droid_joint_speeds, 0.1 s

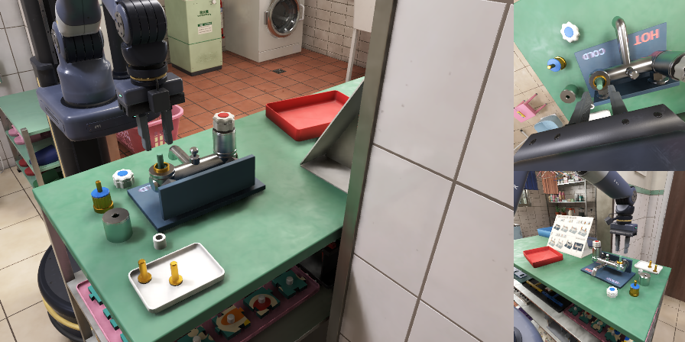R joints 5 42 67 0 71 -2, 589 -48 157, 0 0 -100, 5 100 0, 34. Torso joints 525. Base. Camera 1280 -358 552, -66 53 -54, 63 78 1

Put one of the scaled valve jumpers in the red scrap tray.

[0.00, 0.01, 0.03, 0.00, -0.05, 0.00, 0.69, 0.000, 0.000, 0.000, 0.00]
